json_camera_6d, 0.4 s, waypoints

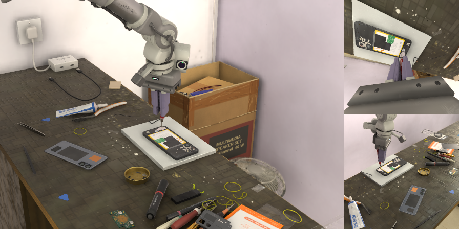R -30 -14 1332, 0 83 56, -91 -23 35, 10. Camera 667, 1 -89 -45
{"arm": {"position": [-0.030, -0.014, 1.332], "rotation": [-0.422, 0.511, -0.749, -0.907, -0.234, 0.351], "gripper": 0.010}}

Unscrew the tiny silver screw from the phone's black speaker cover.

{"arm": {"position": [-0.035, -0.018, 1.339], "rotation": [-0.977, 0.167, -0.134, -0.193, -0.418, 0.888], "gripper": 0.001}}
